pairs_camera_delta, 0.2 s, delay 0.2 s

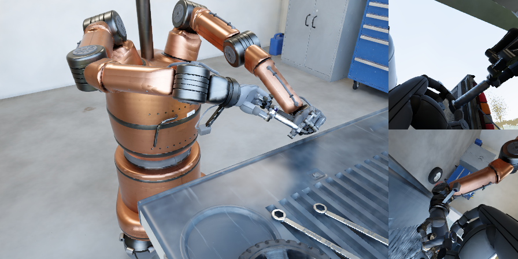R 183 -34 717, 87 49 -5, 28 -43 86, 6, tips 15 25 90, 15 50 92, 5 38 52, -9 36 47. L 231 3 706, -59 51 -63, -37 53 76, 7, tips 14 -25 91, 15 -52 91, 5 -38 52, -8 -36 47. Camera 1326, -1 -85 -52

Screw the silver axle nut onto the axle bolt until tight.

R: position x=+0 y=+0 z=-1 rotation rx=+12.9 ry=+7.4 rz=-0.8 grip=-6 thumb thumb_x=+0 thumb_y=+7 thumb_z=-3 index index_x=+1 index_y=-8 index_z=-4 middle middle_x=+0 middle_y=+0 middle_z=+0 ring ring_x=+0 ring_y=+0 ring_z=+0 | L: position x=+0 y=-1 z=+0 grip=-7 thumb thumb_x=+2 thumb_y=-9 thumb_z=-3 index index_x=+1 index_y=+8 index_z=-4 middle middle_x=+0 middle_y=+0 middle_z=+0 ring ring_x=+0 ring_y=+0 ring_z=+0
